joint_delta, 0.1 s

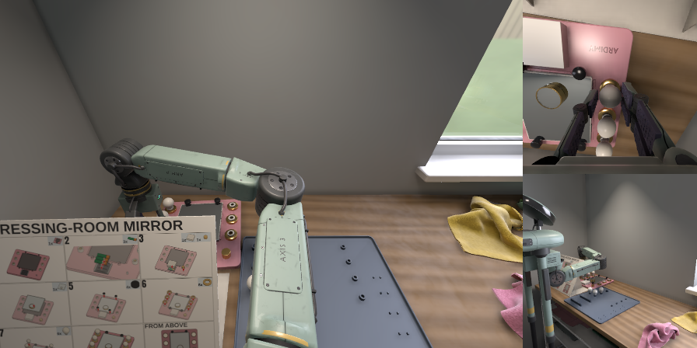R joints 12 96 -82 94 -84 97 -107, 663 313 65, 0 0 -100, -16 99 0, 38. Torso joints 601. Base. Camera 244 0 549, 83 0 -56, 0 -100 0

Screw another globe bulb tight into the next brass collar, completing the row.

R500500501501499500481493 B500500500
